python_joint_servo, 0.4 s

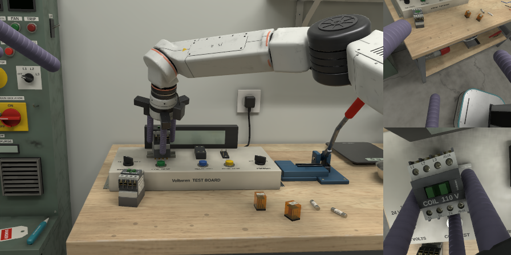R joints 111 41 57 60 71 82 3, 814 -462 99, 29 -23 -93, -18 -97 19, 53. L joints 156 42 35 111 19 -48 146, 556 41 333, 13 -83 -54, -86 -36 35, 116. Torso joints 721. Camera 113 225 389, 63 -73 -24, -75 -66 2
right.servo_j([1.935, 0.715, 0.998, 1.049, 1.246, 1.433, 0.046])
right.gripper.move(0.053)
left.servo_j([2.729, 0.735, 0.608, 1.934, 0.332, -0.846, 2.542])
left.gripper.move(0.116)
torso.move(0.721)

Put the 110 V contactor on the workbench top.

right.servo_j([1.949, 0.716, 0.996, 1.051, 1.247, 1.446, 0.039])
right.gripper.move(0.041)
left.servo_j([2.731, 0.736, 0.607, 1.935, 0.332, -0.846, 2.543])
